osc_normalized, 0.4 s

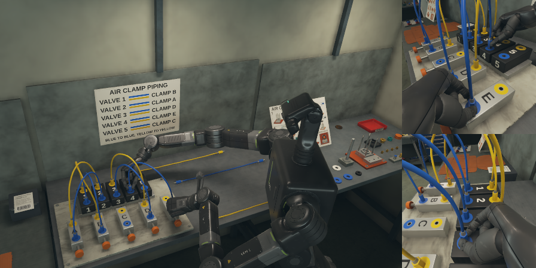R 644 -217 89, -15 65 -75, 97 23 1, 0, tips 20 38 123, 16 59 125, 6 45 62, -11 43 56, -22 42 51. L 440 -124 68, 19 -51 -84, -97 -22 -9, 0, tips 15 -39 123, 17 -60 127, 7 -45 63, -11 -43 55, -22 -42 51. Base. Camera 329 975 1110, 1 -86 -52, -100 -4 5

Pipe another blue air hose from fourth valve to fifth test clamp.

[0.003, 0.000, -0.005, 0.000, 0.000, 0.000, 1.00, 0.000, 0.000, 0.000, 0.000, 0.000, 0.000, 0.000, 0.000, 0.000, 0.000, 0.000, 0.000, 0.000, 0.000, 0.000, 0.000, 0.000, 0.000, 0.000, 0.000, 0.000, 1.00, 0.000, 0.000, 0.000, 0.000, 0.000, 0.000, 0.000, 0.000, 0.000, 0.000, 0.000, 0.000, 0.000, 0.000, 0.000, 0.000, 0.000, 0.000]
